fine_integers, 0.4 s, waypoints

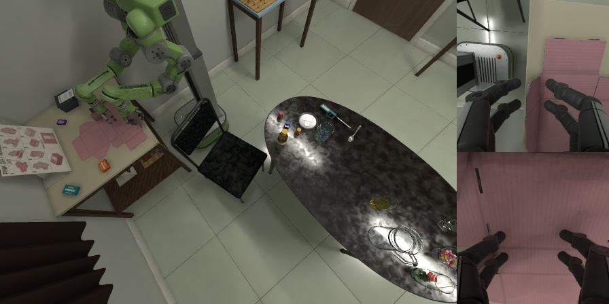R 561 -50 40, 11 1 -99, -11 99 -1, 79, tips 18 -47 147, 18 47 147, -18 47 146, -18 -48 147. L 403 160 100, 3 0 -100, 100 6 3, 35, tips 19 26 147, 18 -25 147, -18 -26 147, -18 26 147. Base. Camera 209 1085 1092, -12 -34 -93, -79 60 -13
56087,-5044,3968,-1723,30230,-11,7853,1844,-4726,14662,1842,4727,14687,-1842,4705,14641,-1842,-4768,14683,40252,15958,9953,21375,22648,322,3483,1853,2556,14664,1842,-2527,14662,-1842,-2562,14674,-1842,2567,14652,0,0,0

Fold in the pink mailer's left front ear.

56260,-4716,683,-939,30203,18,7889,1844,-4743,14661,1842,4806,14671,-1842,4739,14640,-1842,-4802,14671,40179,15955,9982,21377,22649,314,3541,1853,2582,14670,1842,-2563,14670,-1842,-2598,14682,-1842,2602,14660,6,3,-1
